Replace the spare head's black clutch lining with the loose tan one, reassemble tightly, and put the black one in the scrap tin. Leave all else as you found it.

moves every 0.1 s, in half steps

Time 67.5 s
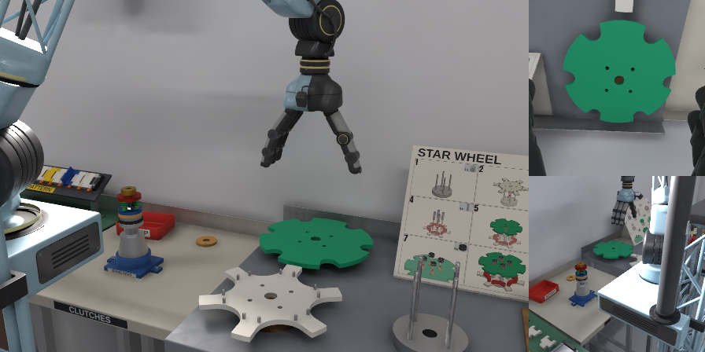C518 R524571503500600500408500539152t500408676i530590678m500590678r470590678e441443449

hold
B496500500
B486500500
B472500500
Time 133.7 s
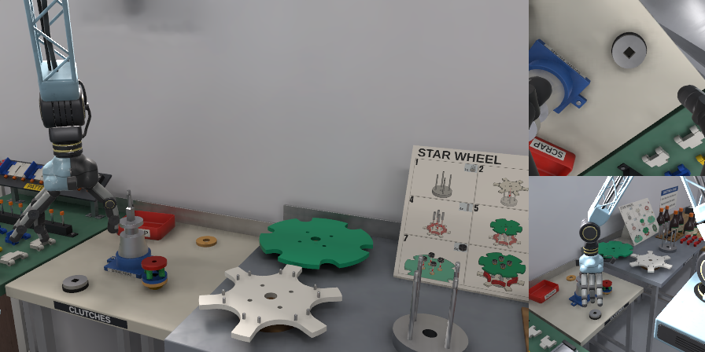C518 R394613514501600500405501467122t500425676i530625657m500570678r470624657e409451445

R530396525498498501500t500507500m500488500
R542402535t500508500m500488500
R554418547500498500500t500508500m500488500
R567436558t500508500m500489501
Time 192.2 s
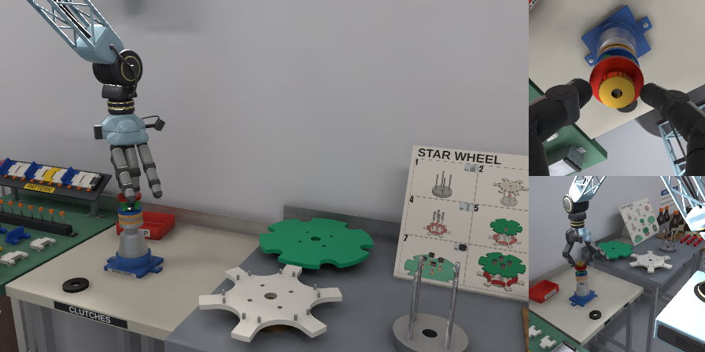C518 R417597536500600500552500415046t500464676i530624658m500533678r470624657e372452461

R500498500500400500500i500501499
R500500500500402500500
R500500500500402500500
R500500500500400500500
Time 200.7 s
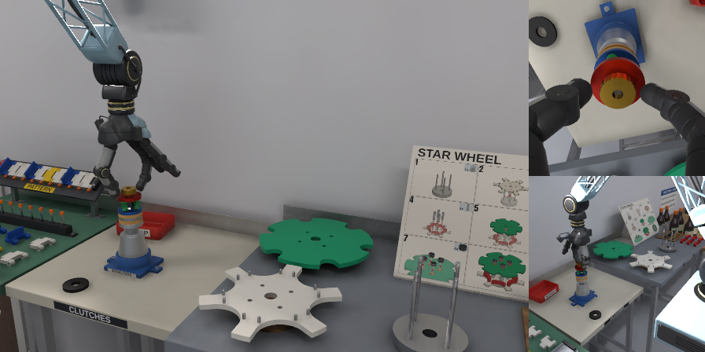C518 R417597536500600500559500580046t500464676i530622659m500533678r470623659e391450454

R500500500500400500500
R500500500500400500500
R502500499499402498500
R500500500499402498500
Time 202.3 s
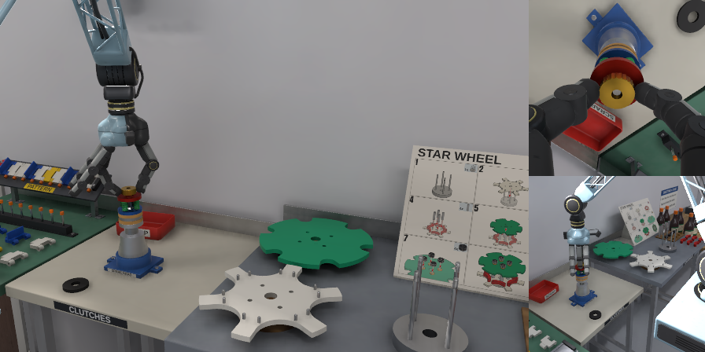C518 R417597536500600501407501464032t500472677i530621660m500526679r470622660e420456445

R498500501500500500500t500512495i500499501m500479491r500498501
Rt500520491i500495504m500467484r500495504
R500500500500510500500t500521491i500493506m500467485r500493506
R500498500500544500500t500523491i500492506m500466485r500494504
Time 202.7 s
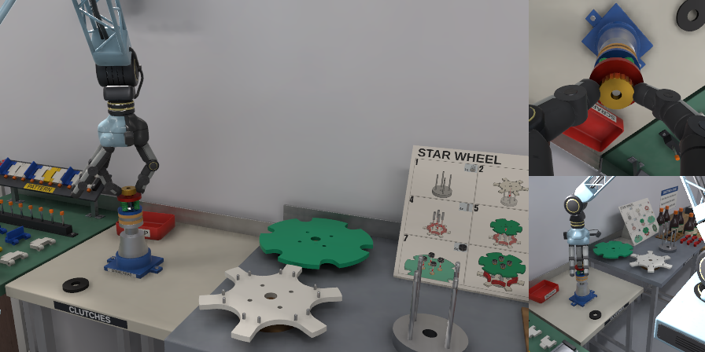C518 R417597536500600500405500469029t500472675i530616665m500524677r470614666e420456445

R500498500500578500500i500492506r500495503
R500498500500598500500i500493505r500496503
R500498500501602502500i500494504r500493505
R499498498501602502500i500498501r500493504
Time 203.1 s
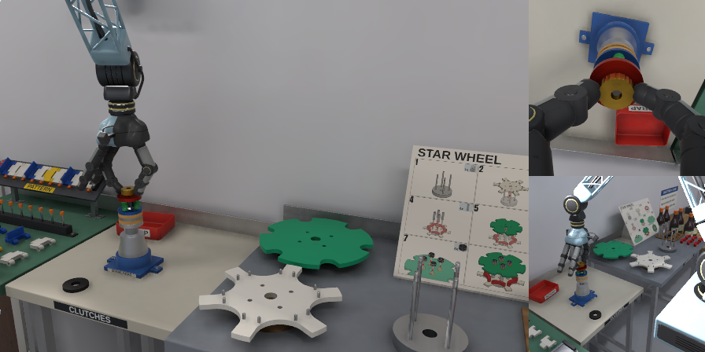C518 R417597537500600500407499536029t500473675i530608671m500524677r470608671e412454447

R499498498500600500500i500499501r500499501
R499498498500600500500i500498501r500502499
R499498498500600500500i500497502r500499500
R499498498500600500500i500498501r500499500
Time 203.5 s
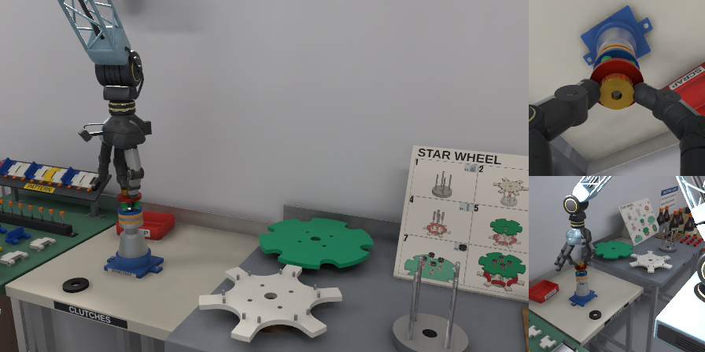C518 R417597537500600500452500588029t500473675i530605672m500525678r470604673e405452450

R499498498500602500500t500522492i500498501r500501499
R499498498500602500500
R499498498500600500500i500498501
R497498499500600500500i500497501
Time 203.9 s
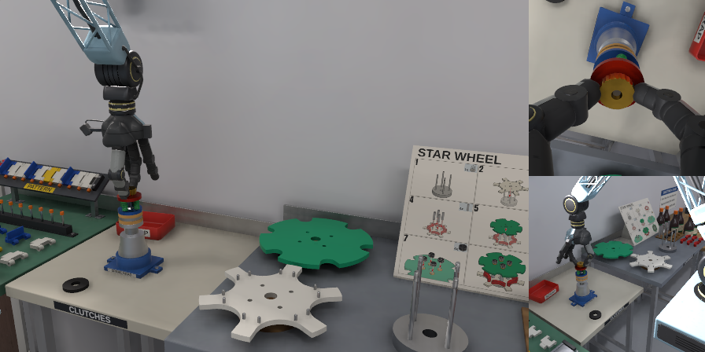C518 R417597537500600500522500598029t500473675i530603673m500525678r470603673e397451452

R497498499500600500500
R499498498500600500500i500497501
R499498498500600500500i500496502
R499498498500602500500i500495502
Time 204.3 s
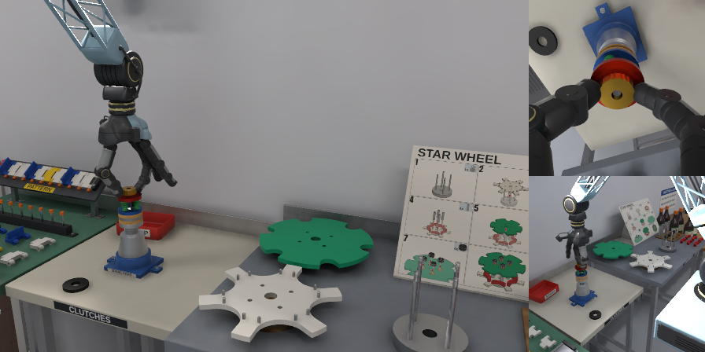C518 R417597536500600500574500567029t500473675i530600674m500525678r470603673e390451455

R499498498500600500500
R497498499500588500500i500496501
R497498499500572500500
R499498498500562500500
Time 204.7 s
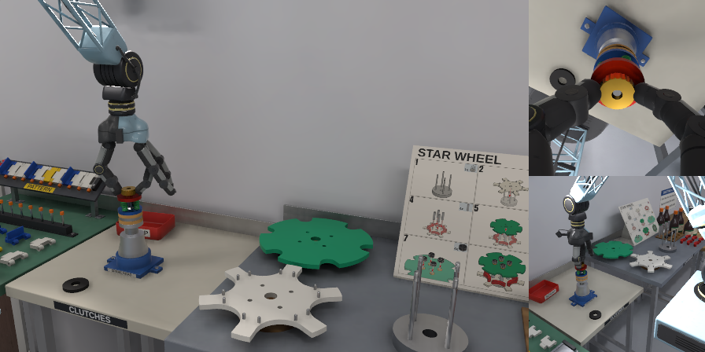C518 R417598536500600500599500510029t500473675i530594676m500525678r470603673e384451457

R499496498500560500500
R499496498500560500500
R499498498500560500500
R499498498500558500500
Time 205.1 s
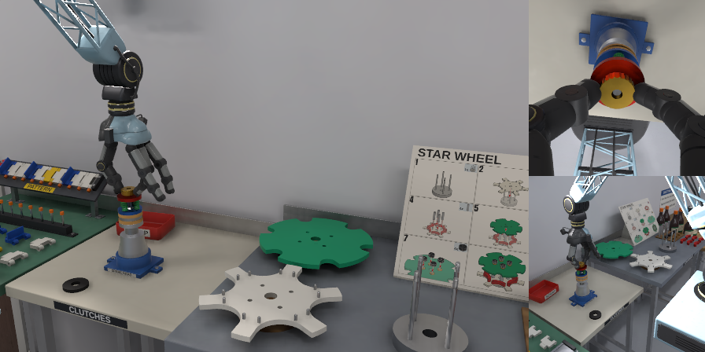C518 R417598536500600500595500469028t500473675i530594676m500525678r470603673e379451458

R500496500500558500500
R498496501500560500500
R500498500500560500500
R499498498500560500500
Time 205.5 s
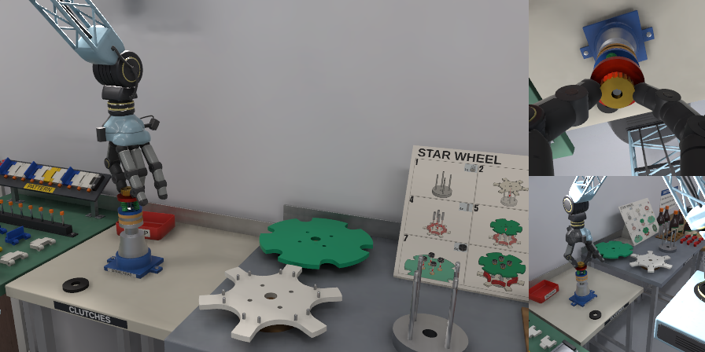C518 R417598536500600500571500429028t500473675i530594676m500525678r470603673e375452460

R500498500501560502500
R500498500501550502500
R500500500500500500500
hold
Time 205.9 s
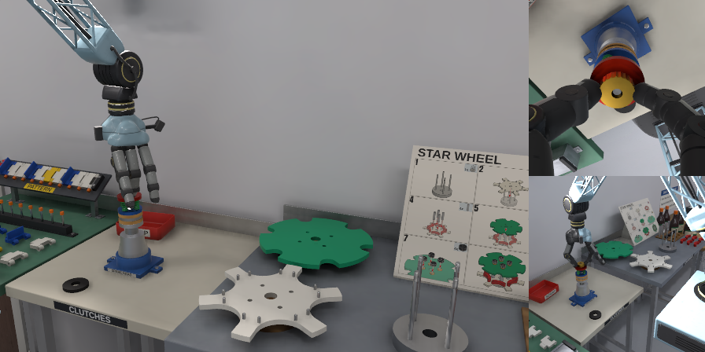C518 R417597536500600500558500419028t500473675i530594676m500525678r470603673e372452461

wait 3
Rt500520493m500467486
Rt500510497m500483495r500502499
Rt500499500m500499500r500501500
Rm500501500
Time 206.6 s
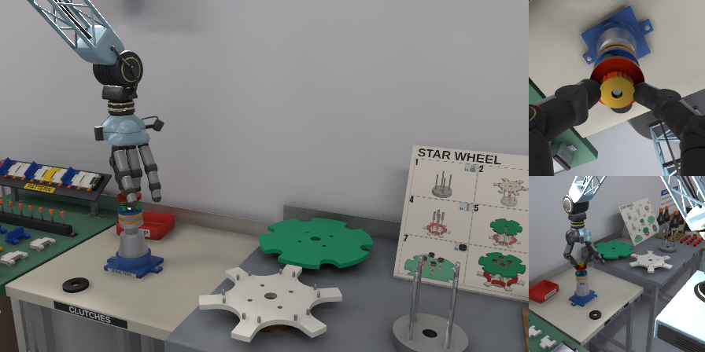C518 R417597536500600500559500419030t500472675i530594676m500525678r470603673e373452461

R499498498
R500492500t500499500r500499500
R500484500t500499500i500504498m500501500r500502499
R502470499t500495500i500507497m500505500r500504498
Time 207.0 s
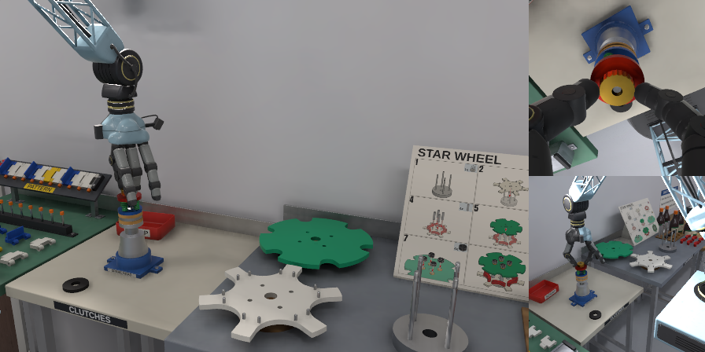C518 R417596536500600500559500419034t500471676i530595676m500527678r470603673e373452460

R502462499t500493500i500515492m500508500r500513491
R500466500i500521487m500506500r500510493
R500476500i500519488r500515489
R500488500i500515490
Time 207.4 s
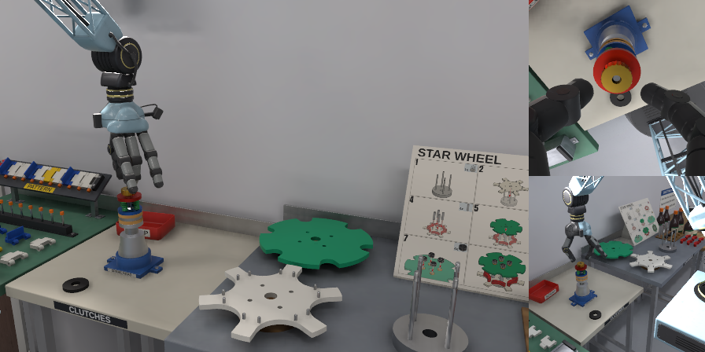C518 R417590536500600500559500419046t500464676i530615664m500534678r470614666e372449457

Ri500509493r500509493
Ri500505496
Rr500505496
hold
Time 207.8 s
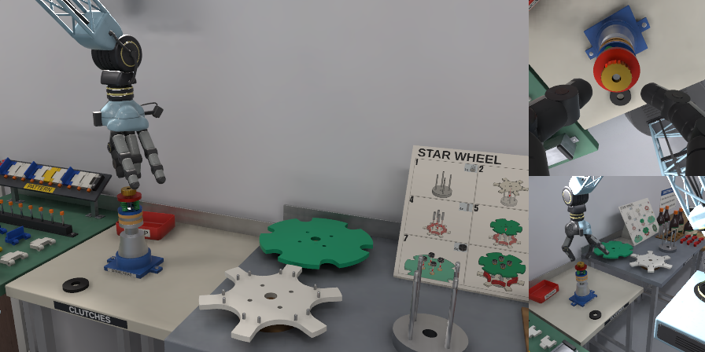C518 R417589536500600500559500419047t500464676i530624657m500534678r470624658e372449456

Rt500497502m500503501
Rt500484505m500516504
Rt500463505m500535504r500502498
Rt500451500m500543500
Rt500457496m500542496
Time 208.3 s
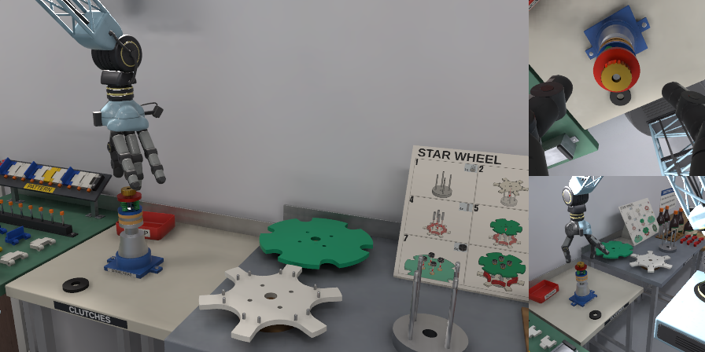C518 R417589536500600500559500419106t500435682i530624657m500564683r470623659e372449456

Rt500472494r500503497
Rt500487496m500513497
hold
Rt500497499
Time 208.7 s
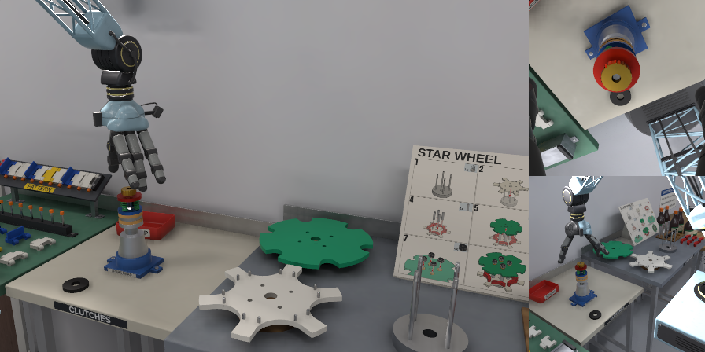C518 R417589536500600500559500419152t500409677i530624657m500590679r470622659e372449456

R496500496t500502499m500497499r500502498
R487500487500502500500t500506500m500493500
R471504472500506500500t500510500m500491500
R451510455500508500500t500510500m500490500
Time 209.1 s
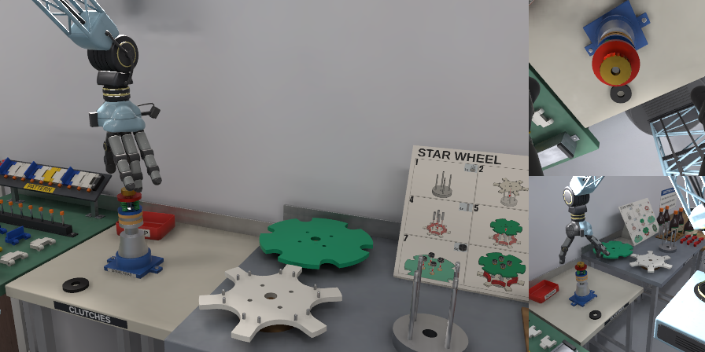C518 R415589534500600500557500418146t500414677i530624657m500583679r470621660e371448454

R436522443500510500500t500510499m500490499
R431540438500512500500t500508499m500489499
R436562443500514500500t500507499m500489499
R447582451498516501500t500506500m500489500
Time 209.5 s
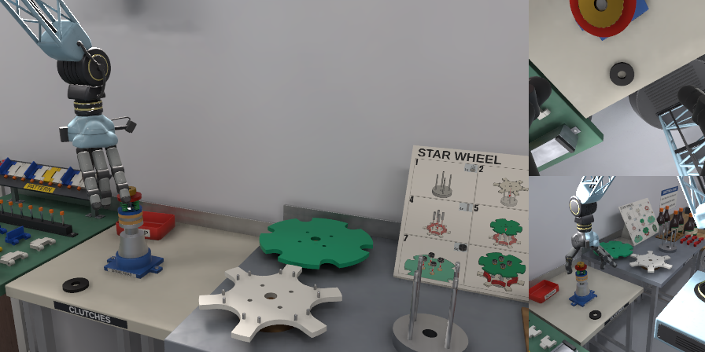C518 R403595523500600501552500414125t500423676i530624657m500571678r470621660e366445449

R456594461498518501500t500507500m500489500
R468602471500516500500t500507500m500489501
R475604477500514500500t500508500m500489501
R478606478501512502500t500509500m500488500
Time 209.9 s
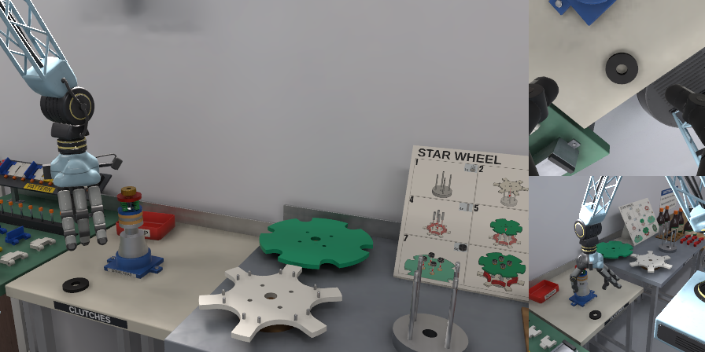C518 R394617515500600500540500408102t500431676i530624657m500557678r470621660e364451460

R479602479501512502500t500509500m500488498
R480594481500512500500t500509500m500490495
R483574484500510500500t500509500m500496499
R488552488t500509500m500497497
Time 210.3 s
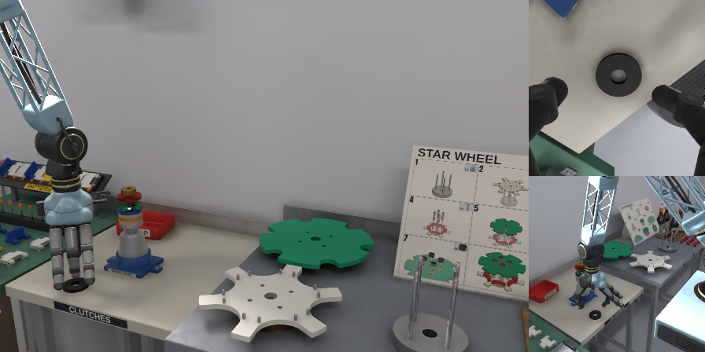C518 R390637511500600500532500405080t500441676i530624657m500544675r470621660e366461473

R495528494t500509500
R496510497500502500500t500509498
Rt500502499m500497499
Rt500508499i500498502m500487497r500501499
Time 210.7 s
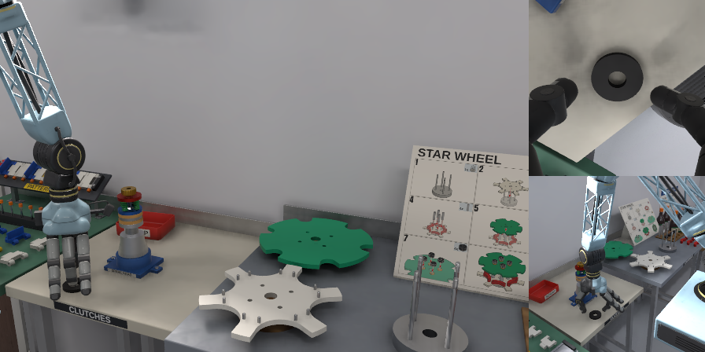C518 R389640510500600500531500405069t500450675i530624657m500543673r470621660e367463475

Rt500502500i500500499m500501500r500503497
R502502499t500505495m500503499
R502510499t500502500i500500499m500503500
R502518499t500500498i500503497m500503499
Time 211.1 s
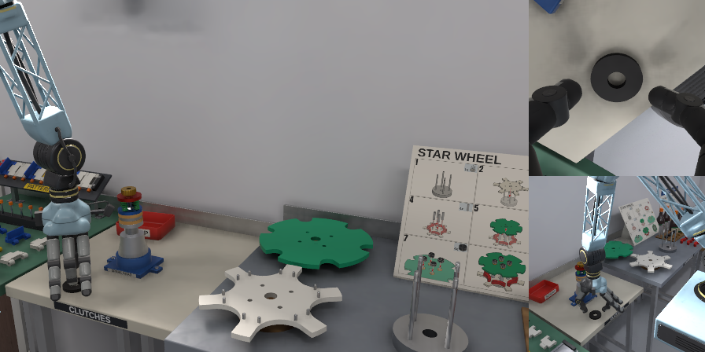C518 R389640510500600500531500405064t500454673i530621661m500541672r470620661e368463476

R502526499t500499500m500500499
R500530500t500500498m500500498
R502524499t500504493m500498496
R500518500t500502499i500504496m500497499
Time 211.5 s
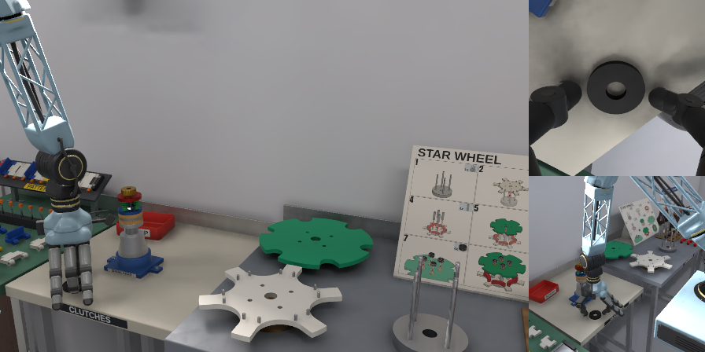C518 R390646510500600500531500405062t500455671i530620661m500540670r470620661e370467479

R500512500t500505499i500501499m500493498r500501499
R500512500t500504500i500497503m500493498r500496503
R501516497t500506499i500494505m500491496r500493505
R500518496t500503500i500493505m500496498r500492506
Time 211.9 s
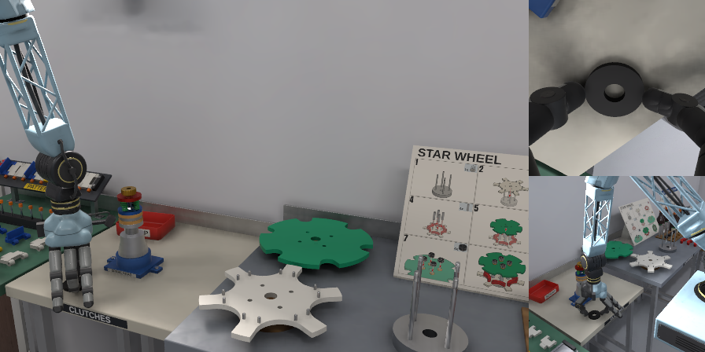C518 R389647511500600502531502405051t500458668i530617664m500533667r470614666e373467480

R502516495t500502500m500500499r500497502
Ri500499501r500503498
Rt500503499i500499500m500500498r500506496
Rt500504498i500500499m500499497r500507495
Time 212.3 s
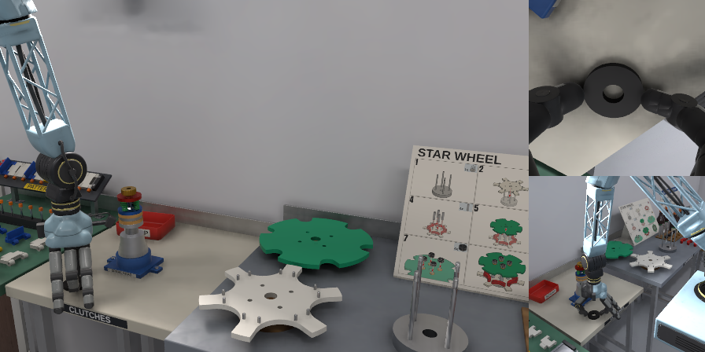C518 R389647511499600502531502405052t500458667i530612667m500532666r470610669e374467480

R501512493t500505498i500501499r500505496
Rt500505498i500498501m500499497
hold
R502506495t500503499m500498498
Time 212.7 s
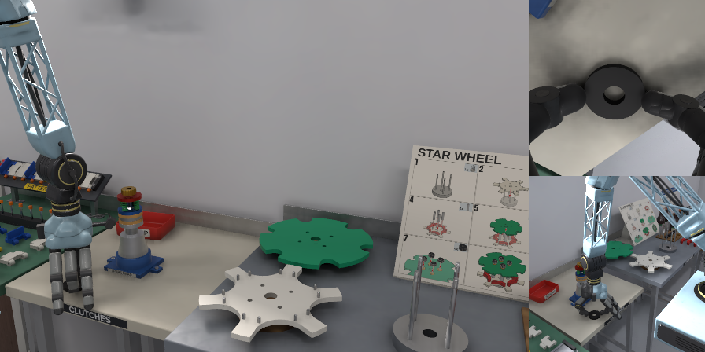C518 R390648511499600501531501405049t500460664i530611668m500532663r470612668e373468480

R501504497497500499500t500503499
Rm500497498
R499500498t500503498
R499498498m500497498
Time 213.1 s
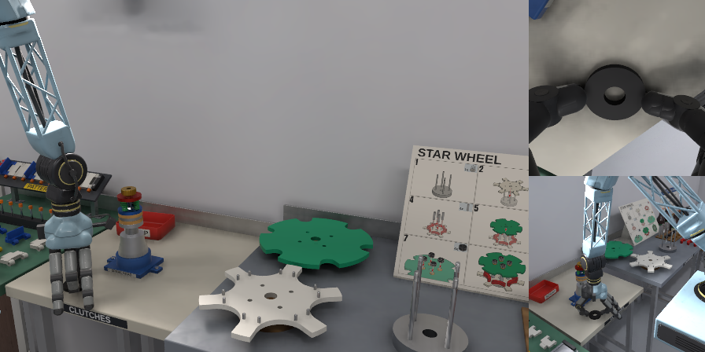C518 R390648510500600500531500405049t500460664i530610668m500532661r470611668e372468481

R500492500t500506494m500494497
R500488500
hold
R502496499i500499501m500494498
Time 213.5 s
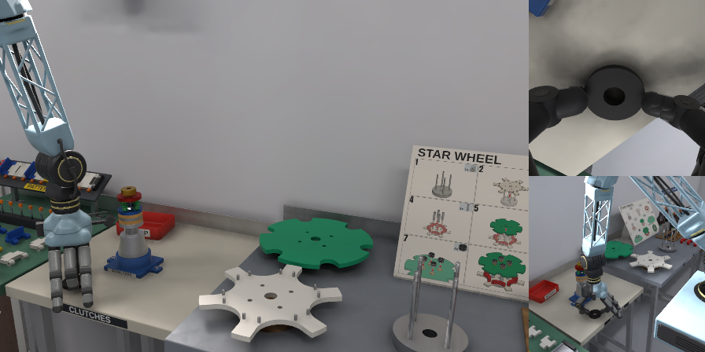C518 R389647510500600500531500405047t500462660i530609669m500532660r470611668e371467480

Rt500505498i500497502m500493497r500503498
Ri500494503m500491497r500502499
Rt500506498i500494503m500491496r500500499
R500494500i500493504m500490496r500498501
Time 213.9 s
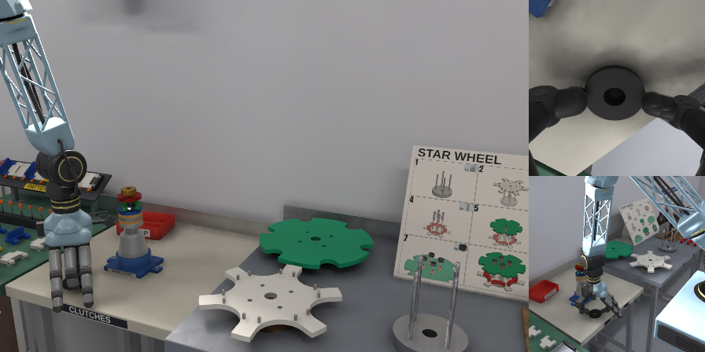C518 R390646510500600500531500405047t500462659i530604672m500532661r470612667e371467480

R501482502i500493504r500496503
R500462504500498500500i500493503r500492505
R502440508500496500500e480462459
R504420512500494500500i500497501r500497502
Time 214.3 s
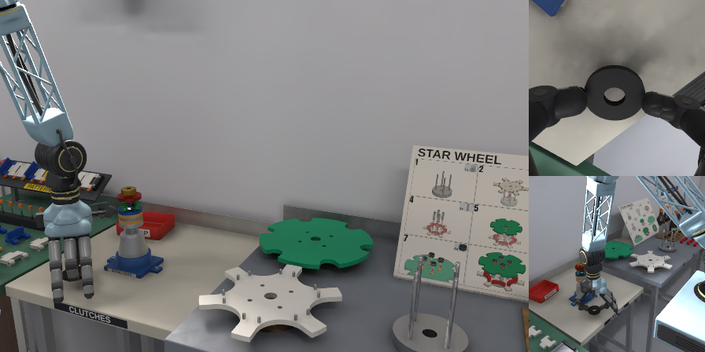C518 R390639511500600500532500405047t500462659i530596675m500532660r470604672e368462475

R505402515500494500500r500497501
R504392518500492500500
R505390520500492500500
R507390523500492500500m500489495r500496502
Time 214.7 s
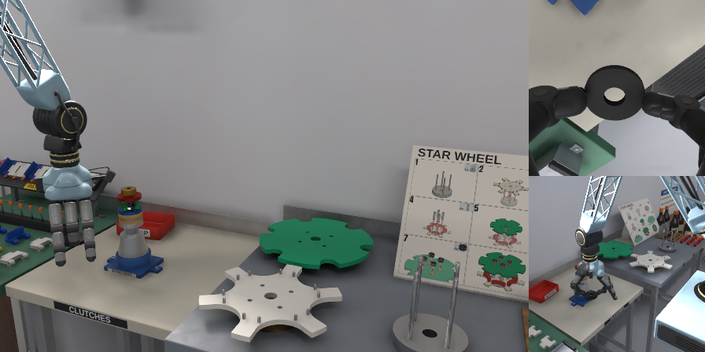C518 R391619514500600501537501407047t500462659i530595676m500532660r470601673e362451460

R509392527498492501500r500495502
R511396537497492499500
R516406550499492498500i500499501m500490496r500496502
R521422570500490500500
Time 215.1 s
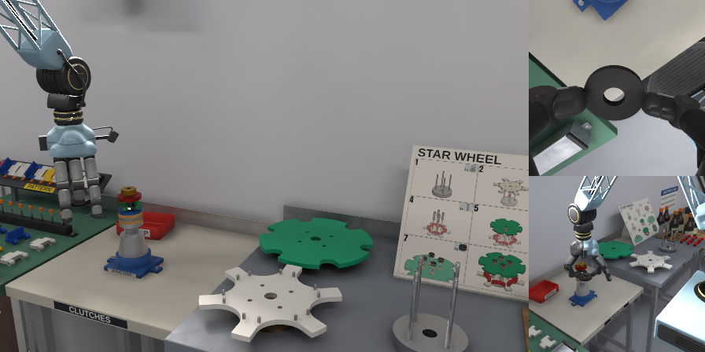C518 R393598522500600500542500409047t500461659i530595676m500532660r470596675e361445448

R527442587500490500500
R532462600500490500500
R530482606500490500500
R531494607500492500500
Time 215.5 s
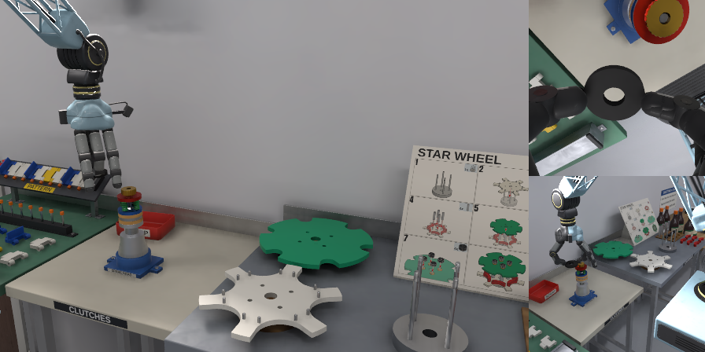C518 R399588541500600500548500413047t500461659i530594677m500532660r470595676e362449456

R534500608500492500500
R532502609502492499500
R531506607502492499500t500507498m500489495r500499500
R531516603503492501500
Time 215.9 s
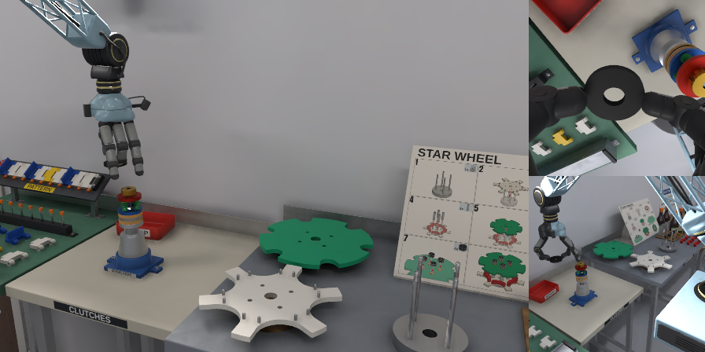C518 R405589563500600499553499415047t500461659i530594677m500532660r470595676e365460472

R530532601503490501500
R529552590503490501500
R523572578502492499500
R518590563502492499500
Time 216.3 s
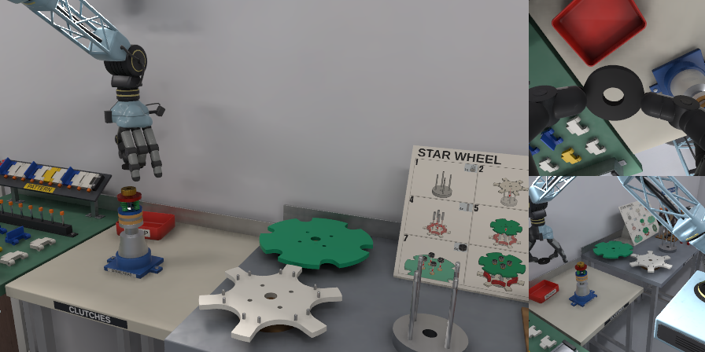C518 R410598581500600499559499419047t500461660i530594677m500531660r470594676e370475488

R512600547502492499500
R511602535503492501500
R508596525503494501500
R507580519504496498500
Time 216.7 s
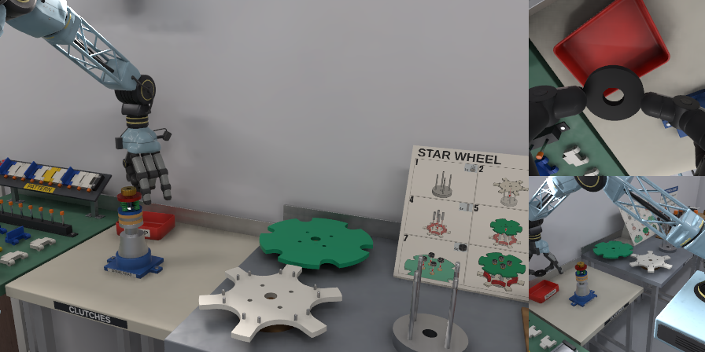C518 R412618590499600499563500422047t500461660i530594677m500531660r470594676e374490498

R504554512504496498500
R501528506
R501510502
hold
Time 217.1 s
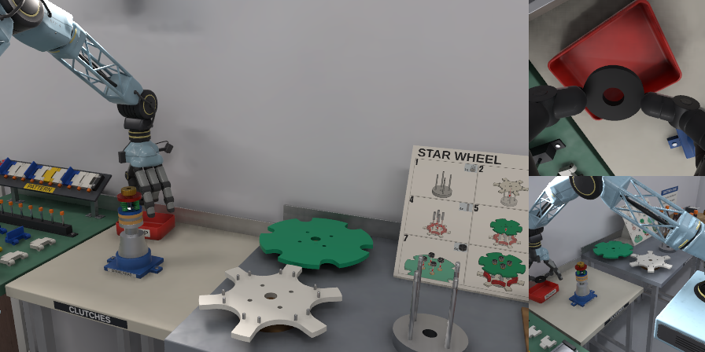C518 R413626591500600500564500423047t500461660i530594677m500531660r470594676e375495501

hold
hold
R499510498
R499522498
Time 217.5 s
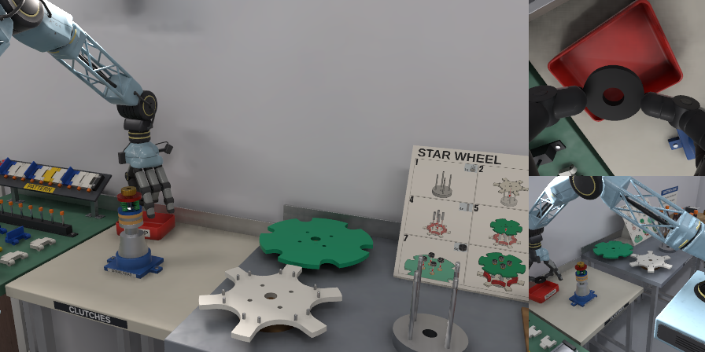C518 R413626591500600501564500423047t500461660i530594677m500531660r470594676e375495501

R501538497500498500500
R501548497
R500548496
R499540498
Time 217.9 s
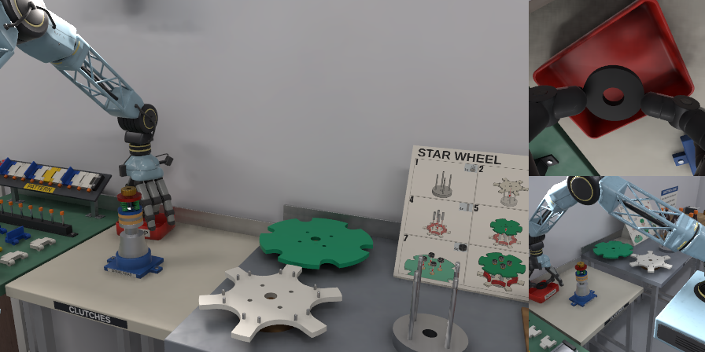C518 R413636591500600500565500424047t500461660i530594677m500531660r470594676e375500503

R502532499
R502532499
R500530500
R500524500t500505499m500492497
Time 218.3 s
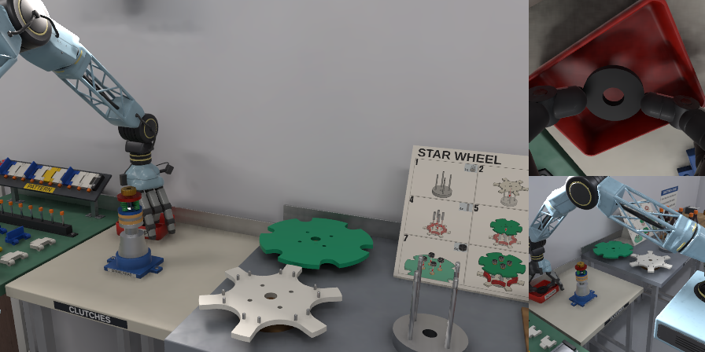C518 R413643591500600500565500424047t500461660i530594677m500531660r470594676e376504505

R500514500t500502499m500497499
Rt500500501m500501500
R499496498t500499501
R500492500t500498502m500502500
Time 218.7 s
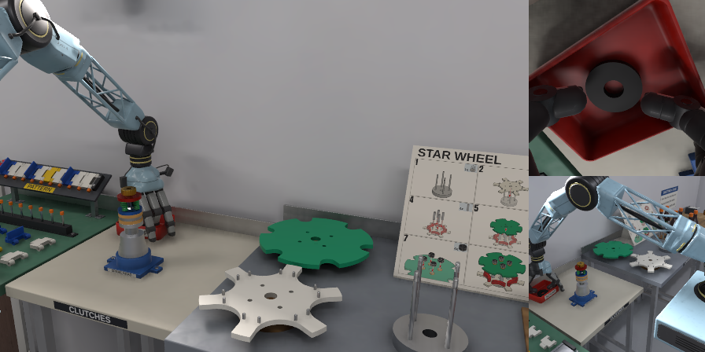C518 R413644591500600500565500424048t500461660i530594677m500532660r470594676e376505506

Rt500497505i500510495m500505505r500510495
Rt500498505i500519490m500507507r500519489
Rt500500502i500520489r500523487
Ri500516489r500519487
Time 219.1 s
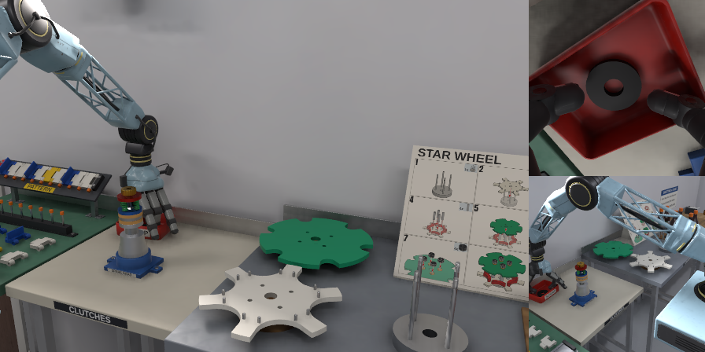C518 R413643591500600501565500424057t500458665i530613667m500539666r470615665e376504506

Ri500509493r500513490
R500494500t500501499i500505496r500505495
R502486499r500503497
R501470497i500505496
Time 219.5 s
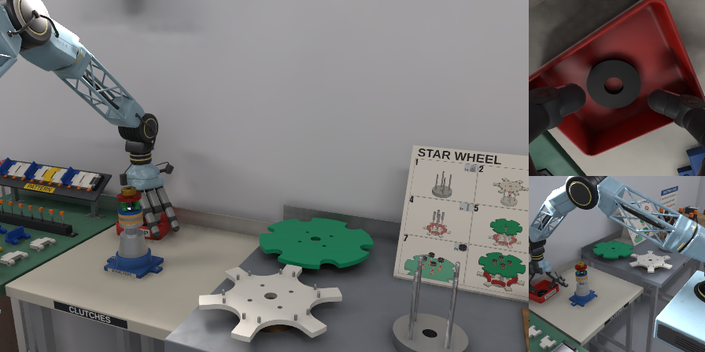C518 R413642591500600501565500424057t500459665i530618663m500539666r470618663e376503505

R499454498i500505496
R500440500t500499500i500505495r500505496
R501432502
R500424500t500496505i500504496m500503505
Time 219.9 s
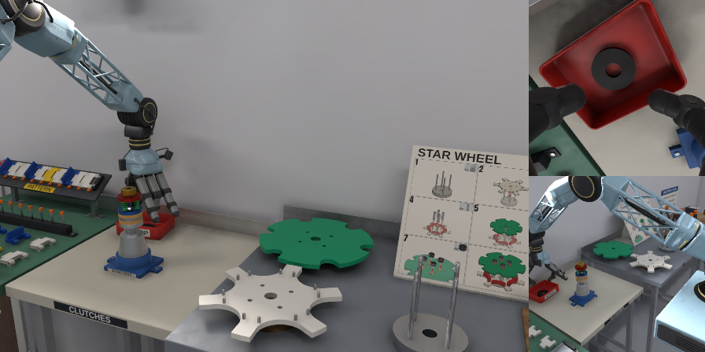C518 R413631591500600501565500424057t500459664i530620661m500539666r470618663e375497502

R498412501t500494510i500503497m500507511r500505496
R499408498t500491511i500503497m500509511r500505496e502454472
R500416500498500501500t500492508m500508507
R502434499i500503497m500504502
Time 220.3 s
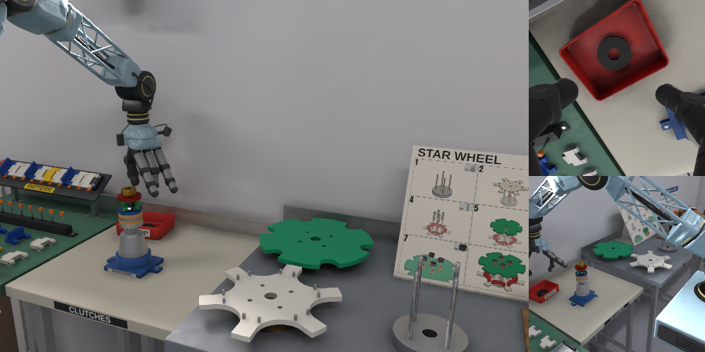C518 R413612591500600500565500424078t500449676i530618662m500550678r470623658e375488497

R500456500t500498501i500506495r500502498
R500476500t500499500
hold
hold
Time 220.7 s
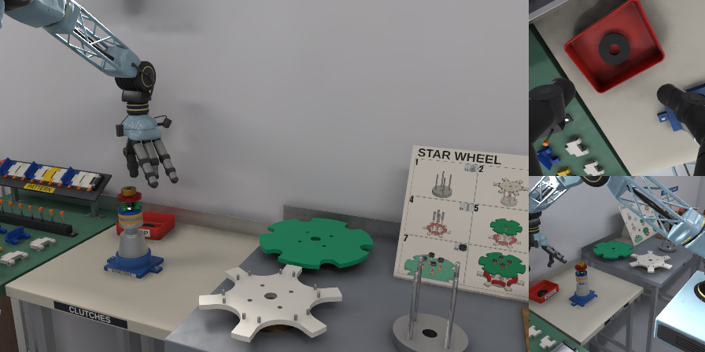C518 R413607591500600500565500424080t500447676i530624658m500550678r470623659e374485495

hold
hold
hold
hold
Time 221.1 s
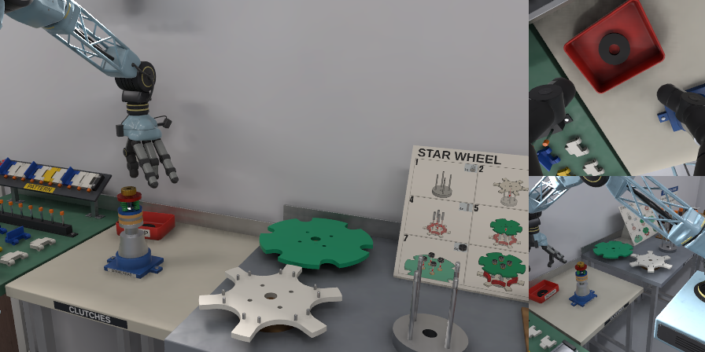C518 R413607591500600500565500424080t500447676i530624657m500550678r470623659e374486495

hold
hold
